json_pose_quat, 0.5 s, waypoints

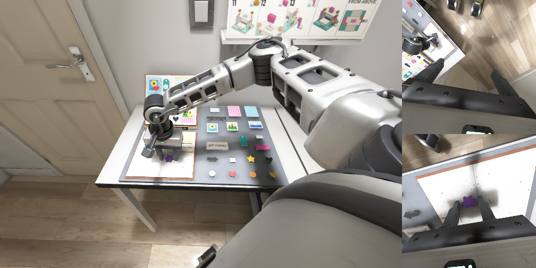R 434 -137 835, 0 0 -100, 60 80 0, 41. L 388 110 1228, 0 0 -100, 0 100 0, 110. Base. Head -35 46. Camera 106 -46 1284, 57 -40 -72, -57 -82 0
{"right": {"position": [0.434, -0.137, 0.835], "rotation": [0.002, 0.316, 0.949, -0.001], "gripper": 0.041}, "left": {"position": [0.388, 0.110, 1.228], "rotation": [0.000, -0.001, 1.000, 0.000], "gripper": 0.110}, "base": [0.000, 0.000, 0.000], "head": [-0.610, 0.805]}

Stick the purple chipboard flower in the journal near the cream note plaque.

{"right": {"position": [0.433, -0.137, 0.842], "rotation": [0.001, 0.316, 0.949, 0.000], "gripper": 0.040}}
